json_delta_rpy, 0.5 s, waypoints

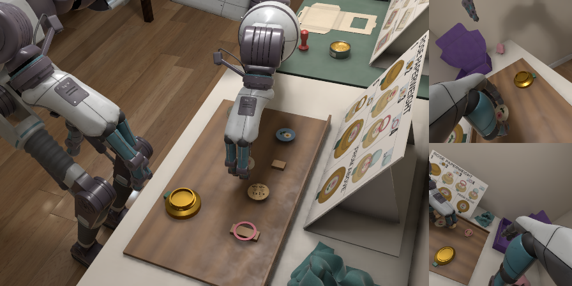R 580 -390 287, 0 0 -100, 100 0 0, 119, tips 21 -14 152, 30 130 154, 6 130 155. L 682 -108 74, 1 0 -100, -22 98 0, 40, tips 22 -26 153, 30 -87 154, 6 -86 154. Camera 1040 -779 834, -39 62 -68, 87 48 -7

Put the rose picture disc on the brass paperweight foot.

{"right": {"position": {"x": -0.1, "y": 0.1, "z": 0.1}, "rotation": {"roll": 0.1, "pitch": 0.0, "yaw": 0.0}}, "left": {"position": {"x": -62.8, "y": -85.0, "z": 0.3}, "rotation": {"roll": -0.2, "pitch": 0.0, "yaw": -34.0}, "grip": 0.22, "thumb": {"thumb_x": -0.1, "thumb_y": -9.0, "thumb_z": -1.8}, "index": {"index_x": -0.2, "index_y": 5.7, "index_z": -1.0}, "middle": {"middle_x": 0.3, "middle_y": 2.8, "middle_z": -0.1}}}
